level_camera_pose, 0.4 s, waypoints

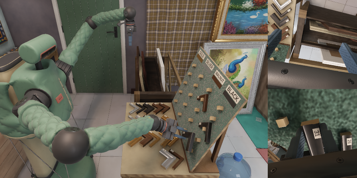R 280 781 745, 91 42 -2, 31 -64 70, 30. L -30 449 1393, 0 100 0, 2 0 100, 110. Base. Camera 1689, 0 54 84, 100 1 0
R570695436591542498531436570030 L493612598500600500502500600110 B500500500

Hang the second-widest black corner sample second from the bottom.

R575692436596529498522432570000
